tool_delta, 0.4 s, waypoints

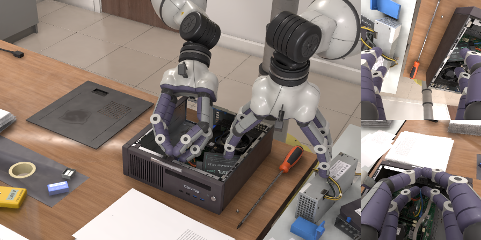R 10 831 1123, -17 63 -76, -96 5 26, 0, tips 29 -8 235, 29 12 235, -29 12 236, -29 -15 236. L 255 803 1086, 4 99 15, -96 0 28, 202, tips 29 116 235, 29 -115 234, -29 -116 235, -29 115 235. Camera 930, 1 55 84, 100 -2 0

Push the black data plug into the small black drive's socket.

R496503500498503496500t500513494i500481492m500479491r500522491 L500500500i500500500m500500500r500500500
